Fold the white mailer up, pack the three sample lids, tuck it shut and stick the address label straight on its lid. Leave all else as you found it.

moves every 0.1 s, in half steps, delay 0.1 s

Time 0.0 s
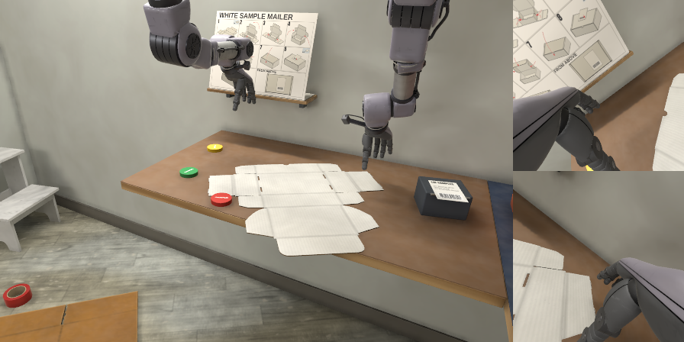C525 R590611507501600500547500588096t515488623i526605624m505606625r484606622l460602603e575499435 L489580556500600500454500411096t515512623i526395624m505394625r484394622l460398603e455521459

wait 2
Lr501511501l500502501
Lr504542494l505524507
Lr505563467l511553495
Lr504552447l512561467
Lr501524456l508540453
Lr500505478l502512464
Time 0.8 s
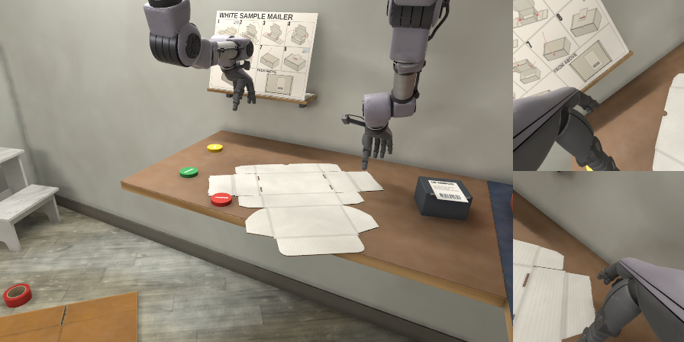C525 R590611507501600500547500588096t515488623i526605624m505606625r484606622l460602603e575499435 L489580556500600500454500411096t515512623i526395624m505394625r489456592l471450599e455521459

Lr500501493l499499484
Lr500500495l500499494
hold
L496496506504498500500
L488492512510496502500r500500499l500500499
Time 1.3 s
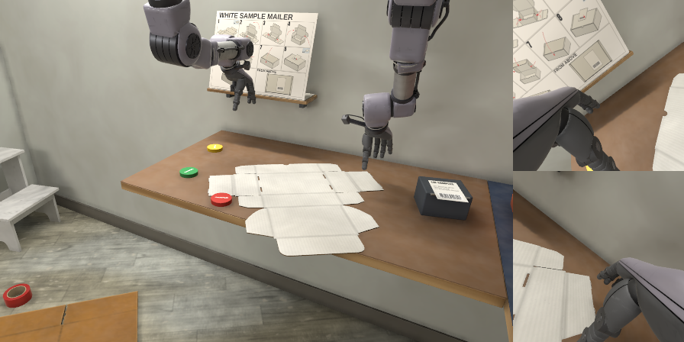C525 R590611507501600500547500588096t515488623i526605624m505606625r484606622l460602603e575499435 L489580556500600500454500411096t515512623i526395624m505394625r489460567l473462560e455521459

L481486520518494502500
L477480527526494501500
L473470533532494503500
L471458535538494503500
L475446535544496501500
